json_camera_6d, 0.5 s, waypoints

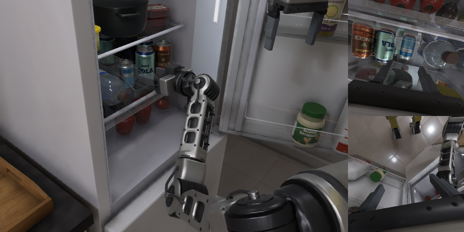R 271 -173 726, -5 83 56, -92 18 -34, 110. L -70 -126 950, -73 -26 63, -68 38 -63, 62. Camera 521, 5 -83 -56
{"right": {"position": [0.271, -0.173, 0.726], "rotation": [0.378, 0.533, -0.757, -0.924, 0.177, -0.338], "gripper": 0.110}, "left": {"position": [-0.070, -0.126, 0.950], "rotation": [0.079, 0.887, 0.456, -0.680, 0.382, -0.625], "gripper": 0.062}}

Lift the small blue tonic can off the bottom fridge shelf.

{"right": {"position": [0.271, -0.173, 0.726], "rotation": [0.378, 0.533, -0.757, -0.924, 0.176, -0.338], "gripper": 0.110}, "left": {"position": [-0.156, -0.162, 1.022], "rotation": [0.079, 0.887, 0.456, -0.682, 0.381, -0.624], "gripper": 0.062}}
